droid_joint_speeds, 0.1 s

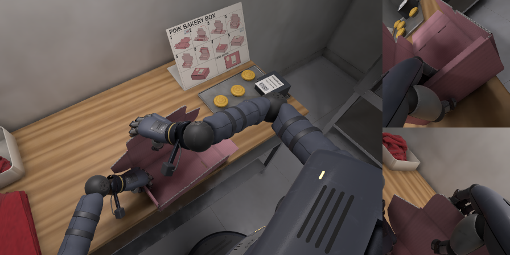R joints 73 17 -69 118 30 -83 60, 505 82 1097, 33 18 -93, 81 46 37, 52, tips 15 13 125, 21 80 125, 4 81 125, -13 81 121, -27 83 109. L joints 43 46 -59 94 95 -60 -61, 479 143 828, 1 -10 -99, -1 99 -10, 4, tips 16 -37 124, 23 -55 125, 5 -55 124, -12 -54 121, -27 -53 109. Torso joints 713. Base. Camera 132 154 1728, 45 -29 -84, -54 -84 0

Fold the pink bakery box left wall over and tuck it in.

[0.07, -0.08, 0.04, -0.33, 0.05, 0.12, -0.11, 0.46, 0.000, 0.000, 0.000, 0.000, 0.000, 0.000, 0.000, 0.000, 0.000, 0.000, 0.000, 0.000, 0.000, 0.000, 0.000, 0.00, -0.01, 0.00, -0.02, 0.01, 0.00, -0.02, 1.00, 0.000, 0.000, 0.000, 0.000, 0.000, 0.000, 0.000, 0.000, 0.000, 0.000, 0.000, 0.000, 0.000, 0.000, 0.000, 0.002, 0.000, 0.000, 0.00]
